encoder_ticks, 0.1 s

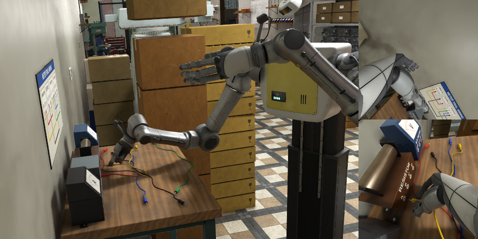R joints 11 24 16 94 -5 -87 128, 573 -629 41, 70 -4 -72, -48 -77 -42, 0, tips 18 39 123, 20 61 124, 7 48 68, -11 47 60. L joints 59 44 -17 108 -119 59 -66, 647 21 540, 19 -98 -8, -95 -20 24, 104, tips 9 10 133, 25 -112 135, 7 -113 135, -11 -113 131. Torso joints 796. Base. Camera 1360 723 656, -65 -72 -27, -73 68 -6
2174,2326,2228,3113,1994,1058,3500,0,18,39,123,20,61,124,7,48,68,-11,47,60,2719,2551,1850,3279,689,2716,1302,104,9,10,133,25,-112,135,7,-113,135,-11,-113,131,796,0,0,2048

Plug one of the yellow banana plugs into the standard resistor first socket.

2174,2324,2227,3108,1986,1065,3509,0,19,51,118,21,51,118,7,48,68,-11,46,60,2718,2552,1851,3280,690,2716,1302,104,9,10,133,25,-112,135,7,-113,135,-11,-113,131,796,0,0,2048
